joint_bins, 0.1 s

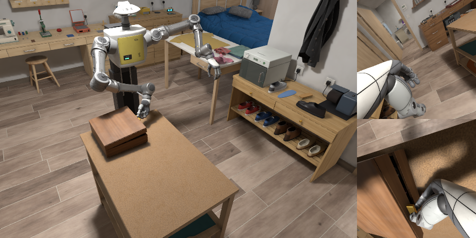R joints 67 38 -96 111 33 -106 -32, 618 -220 99, 63 -77 -8, 1 12 -99, 0, tips 17 40 134, 18 58 135, 7 49 68, -11 47 60. L joints 41 103 -68 122 42 -30 73, 564 498 193, 9 -6 -99, -99 -9 -9, 50, tips 13 -18 134, 25 -83 136, 7 -83 135, -11 -84 131. Torso joints 725. Base. Camera 1834 -769 1054, -65 48 -59, 58 82 2

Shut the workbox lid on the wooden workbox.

128 127 127 127 128 127 128 0 128 128 128 128 128 128 128 128 128 128 128 128 128 128 128 128 128 128 128 123 128 128 128 128 128 128 128 128 128 128 128 128 128 128 128 128
